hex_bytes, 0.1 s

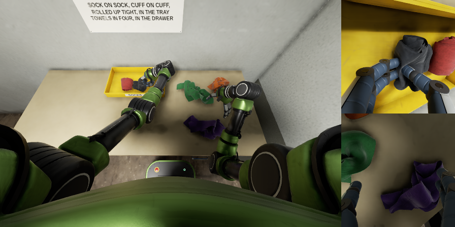R 274 636 369, 0 100 0, 61 0 -79, 126, tips 0 -75 145, 12 74 147, -12 74 146. L -178 713 608, -44 89 12, -89 -45 2, 1, tips 0 14 145, 12 -5 147, -12 -4 147. Base. Head 0 63. Camera 1573, 0 89 45, 100 0 0

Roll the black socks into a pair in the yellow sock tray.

8008008008008008000008008008008008008008008008007FC7F07DB8AC7F97F9FFF800800800800800800800800800800800800800800
